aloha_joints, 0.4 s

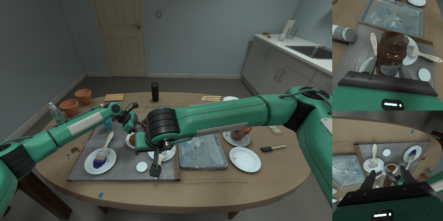R joints 92 16 -91 120 -112 78 -87, 464 77 1012, 32 27 -91, -27 95 19, 72. L joints 63 37 -71 75 103 -60 122, 701 143 865, 9 -66 -75, -99 -13 0, 57. Torso joints 642. Camera 143 5 1446, 79 3 -62, 4 -100 0
[1.094, 0.648, -1.243, 1.314, 1.798, -1.042, 2.126, 0.52, 1.597, 0.287, -1.595, 2.095, -1.956, 1.359, -1.523, 0.65, 0.642]

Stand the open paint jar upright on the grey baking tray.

[1.056, 0.510, -1.209, 1.293, 1.806, -0.920, 2.156, 0.43, 1.596, 0.287, -1.596, 2.096, -1.959, 1.358, -1.522, 0.65, 0.644]
